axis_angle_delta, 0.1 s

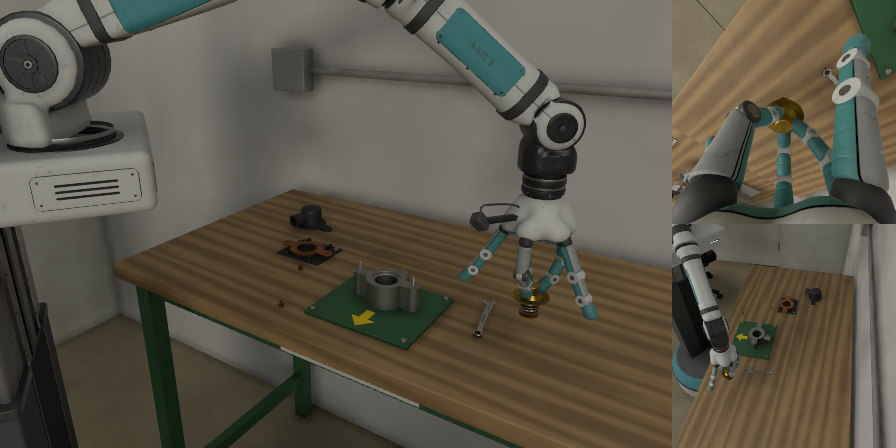R 690 -212 142, 1 0 -100, 85 52 1, 16, tips 0 -15 146, 96 -31 143, 9 13 146, -10 14 146, -96 -31 143. Base. Camera 159 -820 546, 31 88 -37, 94 -34 -1

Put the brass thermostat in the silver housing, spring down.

position: -2.5 4.9 0.1; rotation: 0.41 0.21 0.89 1.1; gripper: 0.1; thumb: 0.0 1.6 -0.9; index: 0.5 -0.1 -0.4; middle: -0.8 -1.2 -0.8; ring: 0.8 -1.1 -0.7; little: -0.5 -0.1 -0.4
